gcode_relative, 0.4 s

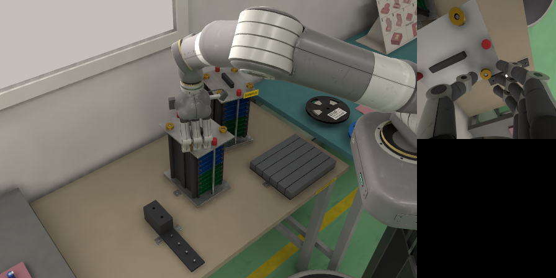R 569 -179 1040, -1 3 -100, -36 93 3, 35, tips 0 -30 176, 30 27 178, 0 28 178, -30 27 178. Base. Camera 419 706 1826, 9 -75 -66, -99 -13 1

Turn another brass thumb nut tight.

G91 G1 X-2.7 Y-3.5 Z21.0 A-0.1 B-0.2 C27.7 S34.2
